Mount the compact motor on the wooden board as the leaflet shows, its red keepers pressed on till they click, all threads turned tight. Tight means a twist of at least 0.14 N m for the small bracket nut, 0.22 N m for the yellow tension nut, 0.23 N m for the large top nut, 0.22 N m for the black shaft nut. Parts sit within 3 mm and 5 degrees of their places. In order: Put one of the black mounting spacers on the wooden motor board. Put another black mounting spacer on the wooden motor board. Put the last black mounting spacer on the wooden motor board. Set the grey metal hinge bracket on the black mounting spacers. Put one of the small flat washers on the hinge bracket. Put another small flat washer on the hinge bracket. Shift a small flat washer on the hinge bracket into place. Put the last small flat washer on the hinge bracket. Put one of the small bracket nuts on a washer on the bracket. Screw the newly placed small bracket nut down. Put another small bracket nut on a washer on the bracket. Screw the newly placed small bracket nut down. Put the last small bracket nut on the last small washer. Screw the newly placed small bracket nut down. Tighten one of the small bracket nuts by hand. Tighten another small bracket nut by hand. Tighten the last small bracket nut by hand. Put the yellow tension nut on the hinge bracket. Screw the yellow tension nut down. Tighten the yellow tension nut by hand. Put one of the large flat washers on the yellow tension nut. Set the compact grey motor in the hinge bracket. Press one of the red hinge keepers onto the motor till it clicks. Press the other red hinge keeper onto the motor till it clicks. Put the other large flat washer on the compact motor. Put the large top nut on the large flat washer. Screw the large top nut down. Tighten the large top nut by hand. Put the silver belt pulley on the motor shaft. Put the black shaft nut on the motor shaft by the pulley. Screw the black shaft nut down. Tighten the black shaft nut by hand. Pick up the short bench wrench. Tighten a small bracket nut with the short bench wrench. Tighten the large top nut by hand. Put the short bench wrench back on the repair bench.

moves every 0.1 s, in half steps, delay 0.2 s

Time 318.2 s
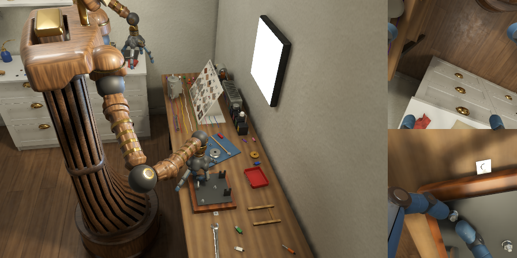C541 R517831532499600500574500432020t500480663i646500657m500520663r354500658e461737448 L410766743500600500484500401196t500610679i610500679m500390679r390500679e327633736

R497498499500462500500
R497498499500464500500
R498500501500464500500e523470500
R497500499500466500500
R499498498500468500500
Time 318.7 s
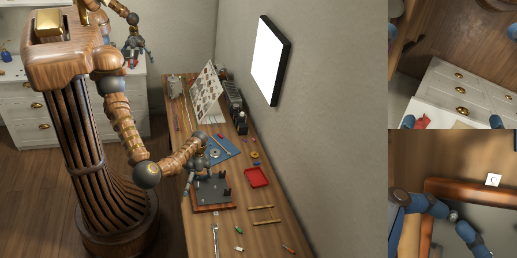C541 R516831533500600500593500462020t500480663i646500657m500520663r354500658e466730447 L410766743500600500484500401196t500610679i610500679m500390679r390500679e327633736

R497498499500474500500
R499498498500482500500
R499500498500490500500
hold
hold
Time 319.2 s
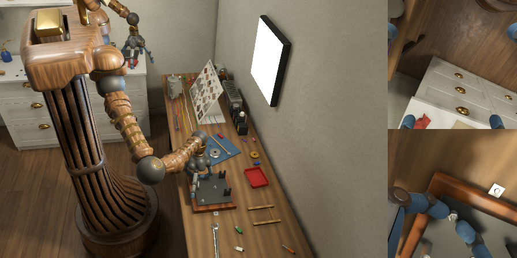C541 R516831532500600500599500483020t500480663i646500657m500520663r354500658e469725447 L410766743500600500484500401196t500610679i610500679m500390679r390500679e327633737

Rt500503500m500497500
Rt500505500m500495500
Rt500505500m500495500
Rt500505500m500495500
Rt500505500m500495500
Rt500505500m500495500
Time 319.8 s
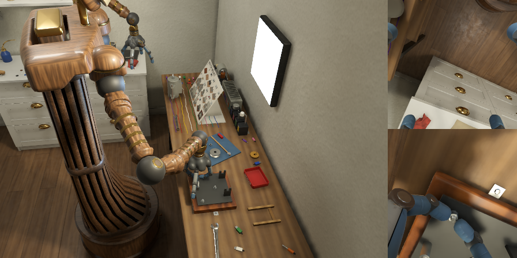C541 R516831532500600500599500483011t500485663i646500657m500516663r354500658e469725447 L410766743500600500484500401196t500610679i610500679m500390679r390500679e327633737

Rt500505500m500500499
Rt500505495i498500501m500491493r501500501
Rt500514486i495500504m500476479r504500503
Rt500522477i492500506m500465464r507500506
Rt500525474i492500506m500463459r508500506
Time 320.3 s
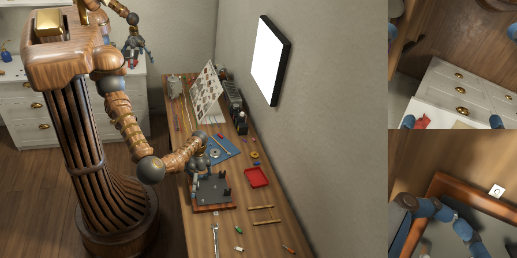C541 R516831532500600500599500483006t500489664i644500659m500514664r355500658e469725447 L410766743500600500484500401196t500610679i610500679m500390679r390500679e327633737

Ri492500506m500462459r508500506
Ri492500506r508500506
Ri492500505r508500505
Ri492500505r508500505
Ri492500505r508500505
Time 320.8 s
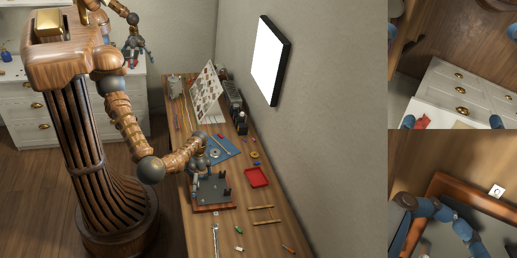C541 R516831532500600500599500484006t500489663i634500667m500514664r365500667e469725447 L410766743500600500484500401196t500610679i610500679m500390679r390500679e327633737

Ri492500505r508500505
Ri491500504r509500505
Ri492500504r506500503
hold
Ri497500502r503500501
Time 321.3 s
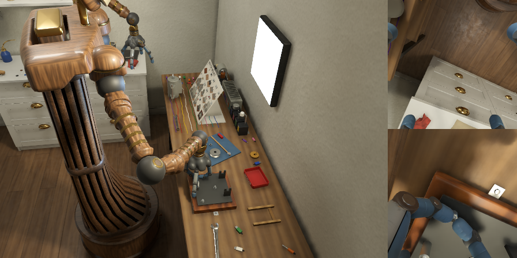C541 R516831532500600500599500484006t500489663i621500674m500514664r378500674e469725447 L410766743500600500484500401196t500610679i610500679m500390679r390500679e327633737

hold
R497498499500506500500r503500501
R497498499500512500500
R497500499500514500500
R497500499500514500500
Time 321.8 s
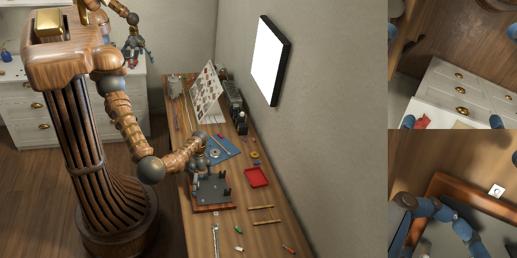C541 R516831532500600500598500482006t500489664i616500677m500514664r384500677e469726447 L410766743500600500484500401196t500610679i610500679m500390679r390500679e327633737

R497500499500514500500
R497500499500514500500
R497500499502514499500
R498500501502514499500
R498500501500514500500
